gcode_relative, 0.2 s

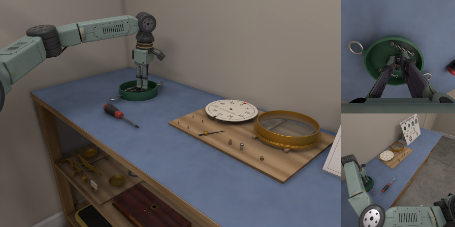R 822 186 55, -5 9 -99, -86 -51 0, 14. Base. Camera 201 -767 444, 56 71 -42, 77 -63 -3

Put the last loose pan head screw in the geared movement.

G91 G1 X-1.0 Y-15.8 Z28.0 A-0.7 B-2.3 C-1.5 S19.9
